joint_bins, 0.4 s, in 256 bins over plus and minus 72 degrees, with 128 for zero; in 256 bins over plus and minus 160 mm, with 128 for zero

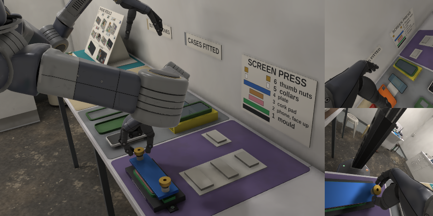R joints 29 73 -103 79 112 -81 -105, 374 -74 73, 0 0 -100, -87 49 0, 32, tips 15 23 124, 24 71 126, 6 70 125, -10 40 62, -22 40 56. L joints 45 67 -45 92 56 -95 6, 556 251 312, 0 -1 -100, -95 31 0, 96, tips 15 12 123, 21 -106 124, 4 -106 125, -13 -107 122, -28 -104 102. Torso joints 666. Base. Camera 107 -877 610, 36 82 -44, 89 -44 -9

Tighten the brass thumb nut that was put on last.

99 135 122 117 118 100 71 87 128 128 128 128 128 128 128 128 128 128 128 130 128 128 129 128 128 128 128 128 128 128 255 128 128 128 128 128 128 128 128 128 128 128 128 128 128 128 128 128 128 128
